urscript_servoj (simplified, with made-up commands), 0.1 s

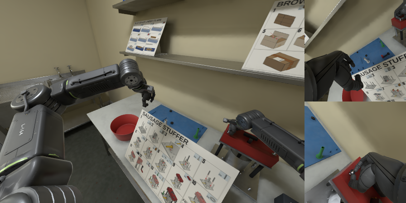R joints 80 18 -82 52 57 -58 39, 726 -133 242, 0 0 -100, 100 0 0, 3, tips 15 26 91, 16 45 90, 5 37 54, -9 35 48, -18 35 43. L joints 114 69 -92 118 79 -80 50, 492 272 435, 0 0 -100, -100 0 0, 15, tips 14 -20 90, 14 -59 91, 6 -37 63, -8 -34 56, -18 -33 50. Torso joints 819. Base. Head 30 31. Camera 131 46 712, 74 43 -52, 50 -87 0
right: servoj([1.4046, 0.3215, -1.4322, 0.8995, 1.0024, -1.0081, 0.6863])
right: rq_move(247)
right: set_thumb([0.015, 0.026, 0.091])
right: set_index([0.016, 0.045, 0.090])
right: set_middle([0.005, 0.037, 0.054])
right: set_ring([-0.009, 0.035, 0.048])
right: set_little([-0.018, 0.035, 0.043])
left: servoj([1.9875, 1.2022, -1.5987, 2.0648, 1.3819, -1.3964, 0.8792])
left: rq_move(207)
left: set_thumb([0.014, -0.020, 0.090])
left: set_index([0.014, -0.059, 0.091])
left: set_middle([0.006, -0.037, 0.063])
left: set_ring([-0.008, -0.034, 0.056])
left: set_little([-0.018, -0.033, 0.050])
set_torso([0.819])
set_base([0.000, 0.000, 0.0000])
set_head([0.5223, 0.5483])

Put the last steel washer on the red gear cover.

right: servoj([1.3957, 0.3147, -1.4334, 0.8866, 0.9980, -0.9968, 0.6862])
right: rq_move(255)
right: set_thumb([0.016, 0.030, 0.088])
right: set_index([0.016, 0.044, 0.090])
right: set_middle([0.005, 0.037, 0.055])
left: servoj([1.9867, 1.2006, -1.5992, 2.0624, 1.3816, -1.3956, 0.8785])
left: rq_move(208)
left: set_index([0.014, -0.058, 0.091])
left: set_ring([-0.008, -0.034, 0.055])
left: set_little([-0.017, -0.033, 0.050])
set_base([0.000, 0.000, 0.0004])
set_head([0.5200, 0.5488])
